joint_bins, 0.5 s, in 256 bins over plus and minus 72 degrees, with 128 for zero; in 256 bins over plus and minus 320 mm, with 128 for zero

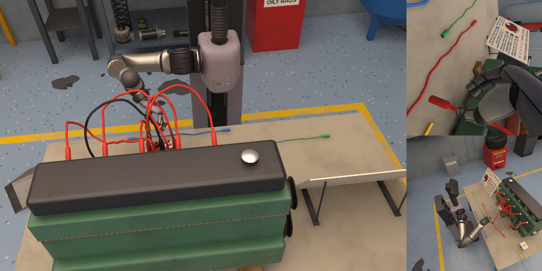R joints 114 112 88 133 -71 -66 -64, 367 -288 154, 53 -18 -83, 27 96 -4, 27, tips 13 20 105, 20 59 105, 5 59 105, -8 34 56. Torso joints 582. Base. Camera 1331 -174 1102, -69 5 -72, 11 99 -4

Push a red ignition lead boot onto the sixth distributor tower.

125 128 122 127 124 133 124 96 128 127 128 128 129 128 128 129 128 128 128 128 128 128 128 128
